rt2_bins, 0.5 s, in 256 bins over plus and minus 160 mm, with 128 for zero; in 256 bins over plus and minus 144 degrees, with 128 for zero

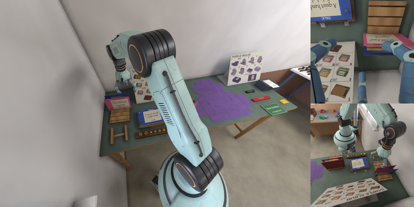R 565 -75 246, -1 0 -100, 89 45 -1, 94, tips 0 -62 147, 44 25 147, -45 26 147. Base. Head -43 50. Camera 27 157 731, 47 -45 -76, -69 -73 0

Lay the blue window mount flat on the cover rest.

0 191 156 113 128 128 89 158 128 139 128 116 121 128 140 121 128 128 128 128 128 128
